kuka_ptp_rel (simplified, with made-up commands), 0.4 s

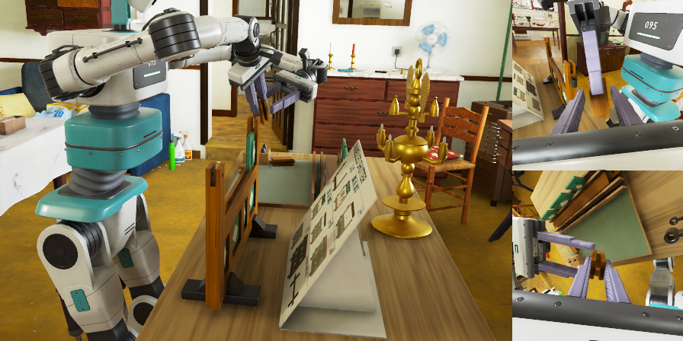R joints 109 17 -92 100 -69 55 110, 404 132 287, 4 58 -81, -46 -71 -53, 25. L joints 97 53 -108 78 -10 91 -87, 416 156 288, -44 -85 -28, -89 39 24, 52. Torso joints 387. Base. Camera 725 -1309 546, -21 93 -29, 97 23 3

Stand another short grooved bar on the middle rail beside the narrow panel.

R: PTP_REL {A1 8.64, A2 0.12, A3 0.77, A4 4.85, A5 3.20, A6 4.67, A7 15.17}
R: GRIP(1.2)
L: PTP_REL {A1 3.32, A2 2.88, A3 -2.22, A4 -6.75, A5 -5.25, A6 6.68, A7 0.29}
L: GRIP(35.7)
SET_torso({t1 -1.2})
